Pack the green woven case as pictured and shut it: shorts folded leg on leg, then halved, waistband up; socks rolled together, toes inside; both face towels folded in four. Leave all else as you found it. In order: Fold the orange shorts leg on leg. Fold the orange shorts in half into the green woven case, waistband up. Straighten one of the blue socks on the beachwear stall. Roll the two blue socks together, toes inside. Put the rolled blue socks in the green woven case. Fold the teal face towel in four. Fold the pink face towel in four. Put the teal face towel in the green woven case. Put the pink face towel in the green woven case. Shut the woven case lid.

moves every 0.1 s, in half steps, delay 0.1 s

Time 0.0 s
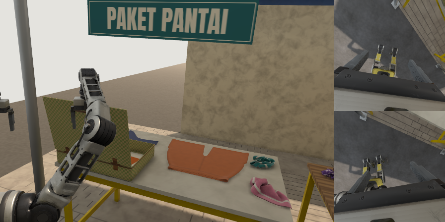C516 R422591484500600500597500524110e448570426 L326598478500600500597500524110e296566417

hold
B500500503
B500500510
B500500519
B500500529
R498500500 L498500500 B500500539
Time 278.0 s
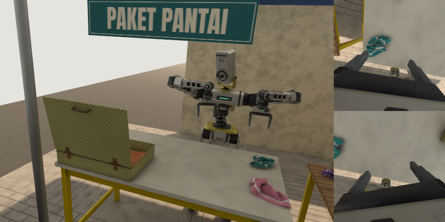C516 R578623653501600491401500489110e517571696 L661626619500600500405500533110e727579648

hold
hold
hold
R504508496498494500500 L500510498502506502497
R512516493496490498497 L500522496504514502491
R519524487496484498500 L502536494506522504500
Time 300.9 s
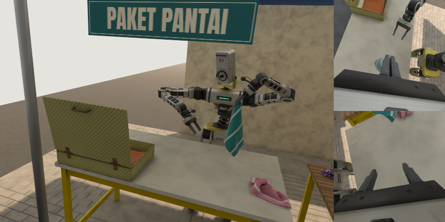C516 R567656658558571460443500418072e498602741 L618587622442579521533500594003e710572638

hold
hold
hold
hold
hold
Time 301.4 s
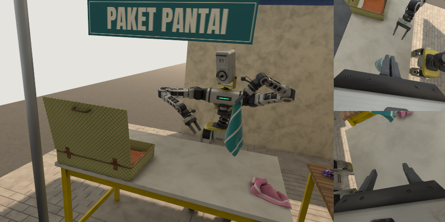C516 R567656658558571460443500418072e498602741 L618587622442579521533500594003e710572638

hold
hold
hold
hold
hold
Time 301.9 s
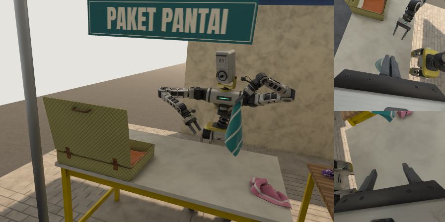C516 R567656658558571460443500418072e498602741 L618587622442579521533500594003e710572638

hold
hold
hold
hold
hold
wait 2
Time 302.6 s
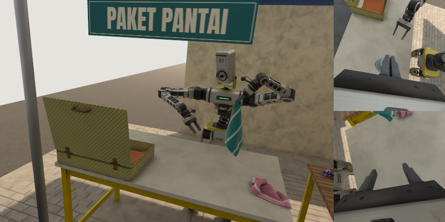C516 R567656658558571460443500418072e498602741 L618587622442579521533500594003e710572638

R500498500500500498500 L498500498500496500500
R500498498498502498497 L498500496500492500500e506492506
R500498496496504496500 L496498492500488500500
R502498494494504496500 L494498490500484500500
R500496494494504494500 L494500490500482500500
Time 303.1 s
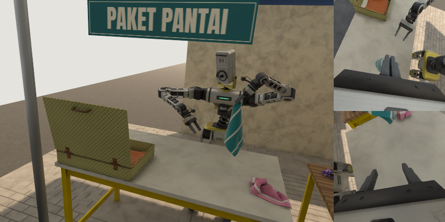C516 R567656658559568457442500419069e498603741 L617587621441579517527500596003e710571639

R500496494496504494500 L494500490500482502500
R500496494496506496500 L494500490498482500500
R502498494494506496500 L494498490498482500500
R502498494494504494500 L494498492500484500500
R502496494496504494497 L494500490500482500500
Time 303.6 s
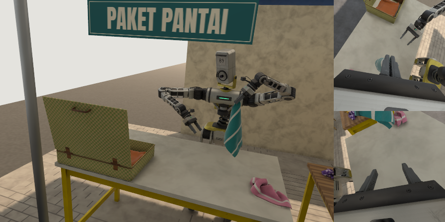C516 R568655656560563452438499421069e498603743 L615587618439579506511500599003e711570640

R500496492496504494500 L494500490500482500500
R500496494494504494500 L494500490500482500500
R500498494494506496500 L494500490500482500500
R502496494494506496500 L494500490500482500500
R502496494496504494500 L494500490500484500500e500486508
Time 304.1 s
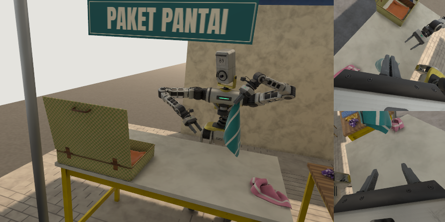C516 R568654654561558446435499424066e498603744 L614587615439579496494500600003e711569641

R502496494496504494500 L494500490500484500500
R500496494494504494500 L494498490500482500500
R500498494494504496497 L496500490500482500500
R500498494494506496497 L496500490500482500500
R502496494496506494500 L494500492500482500500
